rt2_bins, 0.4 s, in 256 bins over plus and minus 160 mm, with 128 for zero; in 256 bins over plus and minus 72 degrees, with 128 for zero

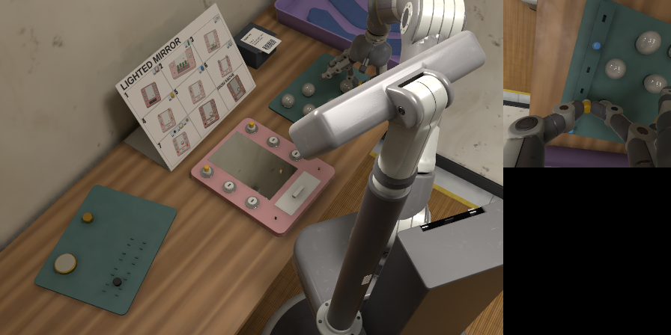R 624 -230 119, 6 4 -100, 69 72 7, 6, tips 0 -16 175, 30 106 171, 0 14 177, -30 104 173. Base. Camera -357 430 1270, 55 -18 -81, -31 -95 0

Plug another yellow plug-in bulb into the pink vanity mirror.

0 97 186 132 128 128 128 255 128 128 128 128 128 128 128 128 128 128 127 129 128 128 128
